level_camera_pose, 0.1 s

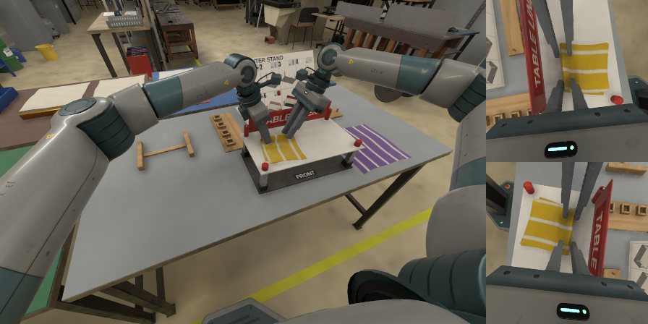R 164 417 553, -36 93 -12, -31 0 95, 20. L 83 418 526, 36 93 12, 32 0 -95, 20. Base. Camera 554, 0 72 70, 100 0 0
R541604388464593488469500595020 L521605382536593512532500405020 B500500500

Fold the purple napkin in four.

R541604389464593488469500595020 L520604382
